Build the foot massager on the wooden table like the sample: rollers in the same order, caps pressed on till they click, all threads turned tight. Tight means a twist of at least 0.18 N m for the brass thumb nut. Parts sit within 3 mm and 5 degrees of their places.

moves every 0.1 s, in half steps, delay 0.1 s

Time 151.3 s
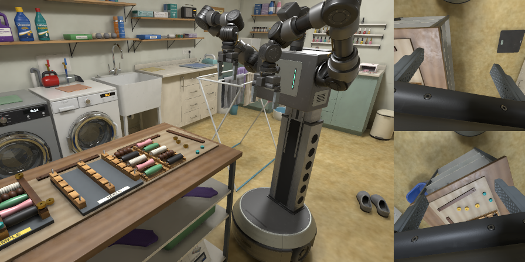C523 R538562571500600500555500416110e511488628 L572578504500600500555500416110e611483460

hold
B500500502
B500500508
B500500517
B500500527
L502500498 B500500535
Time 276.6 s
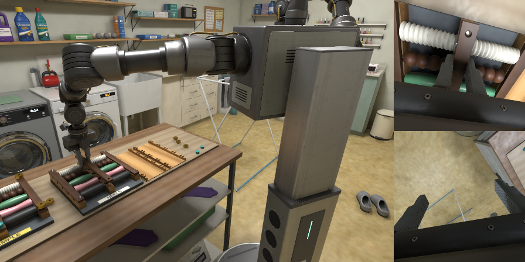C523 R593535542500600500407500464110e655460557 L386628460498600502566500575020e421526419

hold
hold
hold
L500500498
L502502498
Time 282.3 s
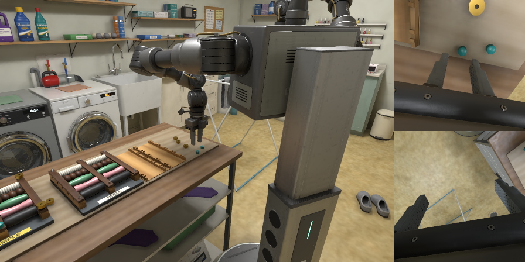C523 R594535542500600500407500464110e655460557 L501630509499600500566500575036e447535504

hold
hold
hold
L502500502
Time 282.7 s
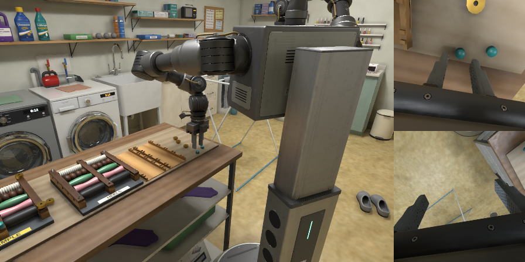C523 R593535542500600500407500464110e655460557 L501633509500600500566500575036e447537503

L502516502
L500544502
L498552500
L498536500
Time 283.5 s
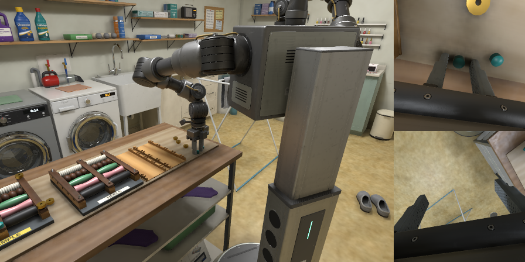C523 R593535542500600500407500464110e655460557 L501641509500600500566500575036e447544502

hold
hold
hold
hold
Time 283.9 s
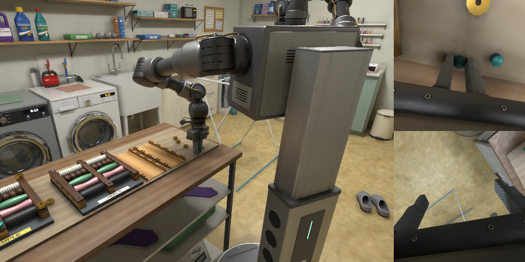C523 R593535542500600500407500464110e655460557 L501641509500600500566500575018e447544502

hold
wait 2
L500484500
L500464498
L495434495
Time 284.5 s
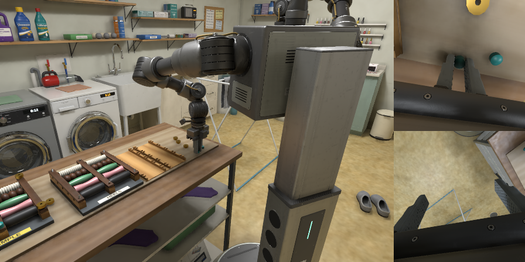C523 R593535542500600500407500464110e655460557 L501639509500600500566500575018e447543502

L487414486e482430500
L457418468e454428467
L426444448e434444428
L402472441
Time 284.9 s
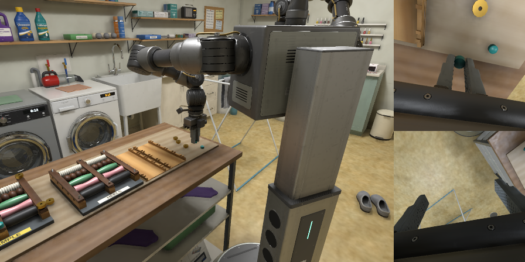C523 R594535542500600500407500464110e655460557 L496624505500600501566500575018e443531500

L394488442
L391496439
L396498434
L404498424
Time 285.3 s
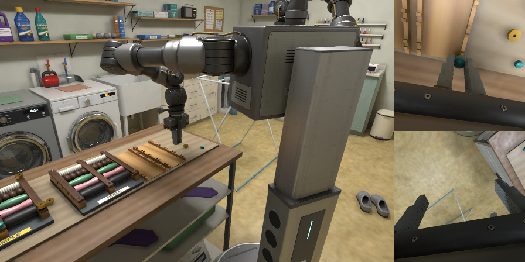C523 R593535542500600500407500464110e655460557 L472622492500600500566500575018e424526467

L413498416
L421498406
L428498401
L437498393
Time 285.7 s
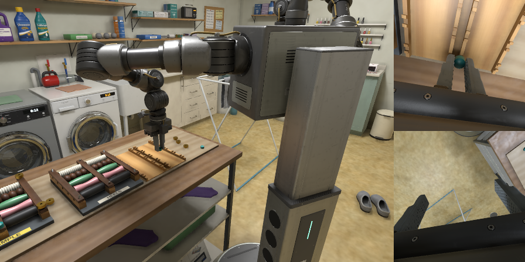C523 R593535542500600500407500464110e655460557 L456621473500600500566500575018e419525433

L445496393
L443496393
L436496399
L425498405e560500365
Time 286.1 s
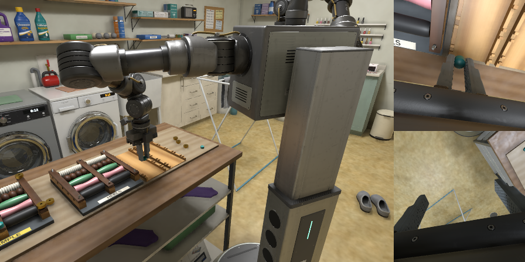C523 R593535542500600500407500464110e655460557 L444621452500600500566500575018e426523402

L418498411e561506381
L415500418
L418498419
L435498434
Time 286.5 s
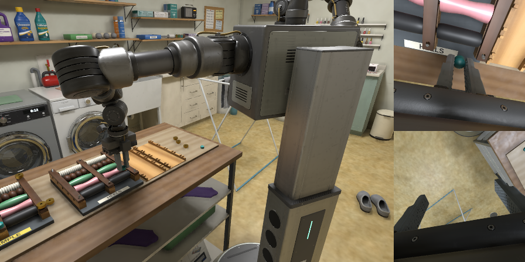C523 R593535542500600500407500464110e655460557 L428620435500600500566499575018e438523382

L456498454
L475498477
L490498492
hold
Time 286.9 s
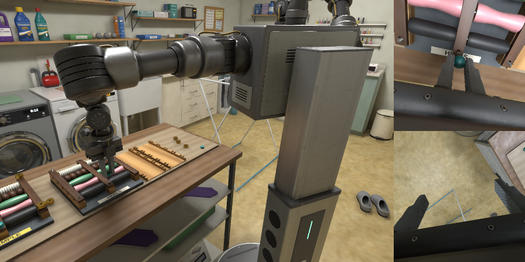C523 R593535542500600500407500464110e655460557 L422620429500600500566500575018e440523378

hold
hold
L500512500
L500522500e497510505
L500530500
